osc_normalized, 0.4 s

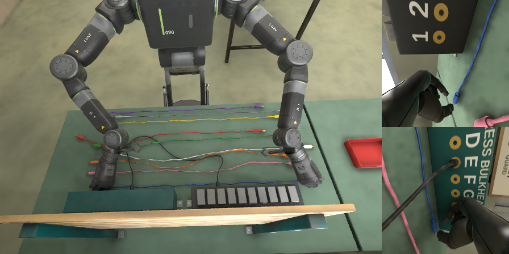R 634 -347 35, 18 -70 -69, 97 24 1, 9, tips 15 30 124, 15 64 125, 7 44 74, -10 40 66, -21 39 60. L 646 490 34, 5 71 -70, -100 5 -2, 9, tips 15 -29 124, 15 -64 126, 6 -44 74, -10 -40 66, -21 -39 60. Base. Camera 832 32 809, -50 -1 -87, 4 100 -3

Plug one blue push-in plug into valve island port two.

[-0.001, -0.006, -0.009, 0.000, 0.000, 0.000, 0.81, 0.000, 0.000, 0.000, 0.000, 0.000, 0.000, 0.000, 0.000, 0.000, 0.000, 0.000, 0.000, 0.000, 0.000, 0.000, 0.003, -0.006, -0.013, 0.000, -0.006, 0.014, 0.80, 0.000, 0.000, 0.000, 0.000, 0.000, 0.000, 0.000, 0.000, 0.000, 0.000, 0.000, 0.000, 0.000, 0.000, 0.000, 0.000, 0.000, 0.000]
